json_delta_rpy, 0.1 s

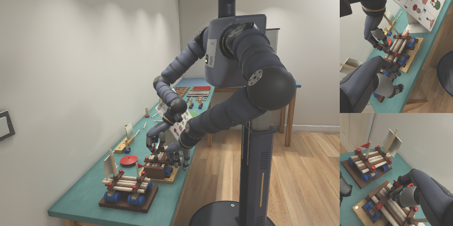R 397 75 129, 7 9 -99, 100 0 7, 0, tips 15 40 124, 24 57 125, 6 53 125, -10 40 64, -22 40 58. L 311 205 123, 0 0 -100, -55 84 0, 20, tips 15 -29 125, 23 -64 125, 7 -65 125, -10 -40 66, -21 -39 60. Base. Camera 429 975 620, -11 -94 -33, -99 14 -7

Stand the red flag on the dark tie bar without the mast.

{"right": {"grip": 0.16, "thumb": {"thumb_x": 0.0, "thumb_y": -1.6, "thumb_z": 0.1}, "index": {"index_x": -0.1, "index_y": 1.1, "index_z": -0.1}, "middle": {"middle_x": 0.0, "middle_y": 1.8, "middle_z": -0.6}}}
